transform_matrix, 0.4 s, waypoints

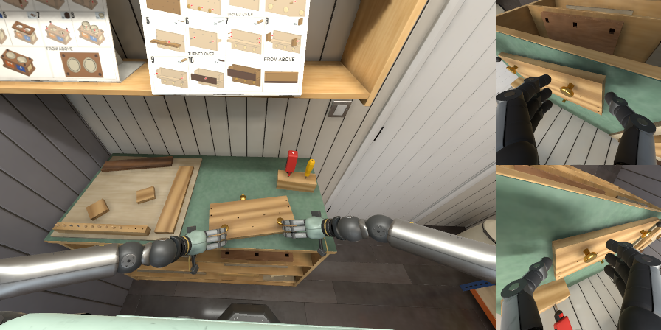R 462 -176 923, 34 57 -75, -39 81 44, 84, tips 0 -52 145, 23 50 147, 0 50 147, -23 50 147. L 408 153 924, 51 -43 -75, 11 89 -44, 84, tips 0 52 145, 23 -50 147, 0 -50 147, -23 -50 147. Base. Head 2 47. Camera 133 3 1641, 68 3 -73, 4 -100 0
right matrix: -0.856 -0.388 0.341 0.462 -0.142 0.811 0.568 -0.176 -0.497 0.438 -0.749 0.923; gripper: 0.084; thumb: 0.000 -0.052 0.145; index: 0.023 0.050 0.147; middle: 0.000 0.050 0.147; ring: -0.023 0.050 0.147
left matrix: -0.855 0.113 0.506 0.408 -0.137 0.892 -0.430 0.153 -0.500 -0.437 -0.748 0.924; gripper: 0.084; thumb: 0.000 0.052 0.145; index: 0.023 -0.050 0.147; middle: 0.000 -0.050 0.147; ring: -0.023 -0.050 0.147
base: 0.000 0.000 0.000
head: 0.040 0.820

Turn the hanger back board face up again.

right matrix: -0.857 -0.384 0.345 0.460 -0.135 0.812 0.568 -0.165 -0.498 0.440 -0.747 0.911; gripper: 0.085; thumb: 0.000 -0.053 0.145
left matrix: -0.856 0.118 0.503 0.408 -0.131 0.892 -0.433 0.142 -0.499 -0.437 -0.748 0.909
head: 0.038 0.820
